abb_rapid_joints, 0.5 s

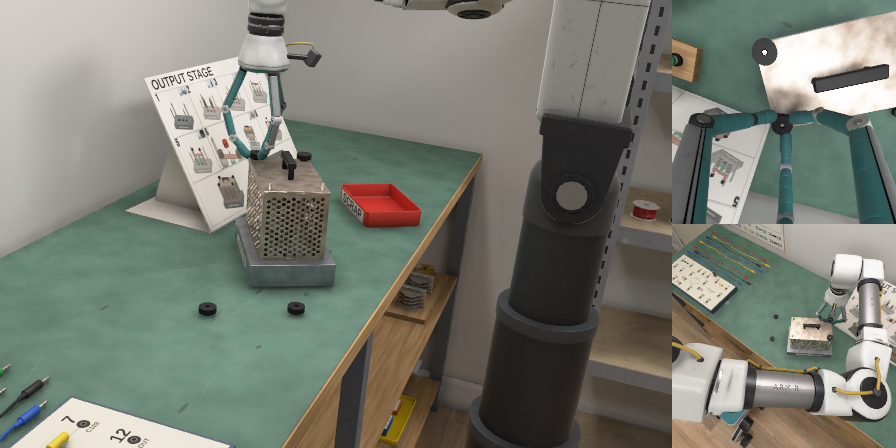R joints 54 55 -59 88 -110 90 128, 525 -314 173, 0 0 -100, 18 98 0, 18, tips 0 -16 198, 10 7 196, -15 11 198. Torso joints 541. Base. Camera 8 906 560, 27 -89 -36, -94 -32 9
MoveAbsJ [53.5,55.5,-58.6,88.2,-109.8,89.6,127.6], vmax, fine, tool0;
g_MoveTo 18.4;
Set_thumb [0.0,-15.9,197.5];
Set_index [10.2,7.0,196.4];
Set_middle [-14.7,11.4,198.1];
Set_torso [541.4];
Set_base [0.0,0.0,0.0];

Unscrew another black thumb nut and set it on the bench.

MoveAbsJ [58.2,56.5,-65.4,88.2,-107.3,86.9,59.4], vmax, fine, tool0;
g_MoveTo 3.8;
Set_thumb [0.0,-2.1,193.1];
Set_index [-1.3,0.8,191.8];
Set_middle [2.6,-6.6,189.5];
Set_base [-0.1,-0.1,0.0];
